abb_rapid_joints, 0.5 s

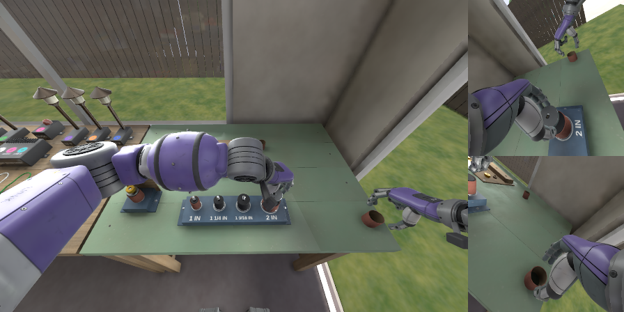R joints 79 105 -95 115 76 -15 6, 337 -448 63, 0 0 -100, 98 18 0, 57, tips 15 11 124, 24 82 125, 6 83 125, -10 40 66. L joints 88 19 -86 115 46 -65 37, 379 -120 111, 0 0 -100, -49 87 0, 42, tips 15 -19 124, 24 -76 125, 6 -75 125, -10 -43 56. Torso joints 463. Base. Head 0 48. Camera 150 0 528, 67 0 -74, 0 -100 0
T_ROB_R: MoveAbsJ [79.1,105.0,-95.4,114.6,76.3,-15.5,6.3], vmax, fine, tool0;
T_ROB_R: g_MoveTo 56.6;
T_ROB_R: Set_thumb [15.0,10.8,124.2];
T_ROB_R: Set_index [24.2,82.2,125.4];
T_ROB_R: Set_middle [6.3,82.5,125.1];
T_ROB_R: Set_ring [-9.8,40.0,65.8];
T_ROB_L: MoveAbsJ [87.9,19.1,-85.7,115.0,46.0,-65.3,37.1], vmax, fine, tool0;
T_ROB_L: g_MoveTo 41.6;
T_ROB_L: Set_thumb [14.5,-18.7,124.2];
T_ROB_L: Set_index [23.7,-75.5,125.3];
T_ROB_L: Set_middle [6.2,-75.0,125.2];
T_ROB_L: Set_ring [-10.2,-43.4,55.6];
Set_torso [462.8];
Set_base [0.0,0.0,0.0];
Set_head [-0.1,48.0];

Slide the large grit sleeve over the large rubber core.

T_ROB_R: MoveAbsJ [79.3,104.3,-96.7,114.5,72.9,-14.7,9.3], vmax, fine, tool0;
T_ROB_R: g_MoveTo 57.0;
T_ROB_R: Set_thumb [15.1,10.5,124.2];
T_ROB_R: Set_index [24.2,82.4,125.4];
T_ROB_R: Set_middle [6.3,82.6,125.1];
T_ROB_R: Set_ring [-10.0,40.0,65.3];
T_ROB_L: MoveAbsJ [87.2,19.4,-85.9,114.6,45.7,-64.9,37.2], vmax, fine, tool0;
T_ROB_L: g_MoveTo 27.0;
T_ROB_L: Set_thumb [16.0,-31.7,122.2];
T_ROB_L: Set_index [22.8,-68.1,124.3];
T_ROB_L: Set_middle [6.2,-69.4,124.0];
T_ROB_L: Set_ring [-10.2,-43.5,55.6];
Set_base [-0.2,0.2,0.0];
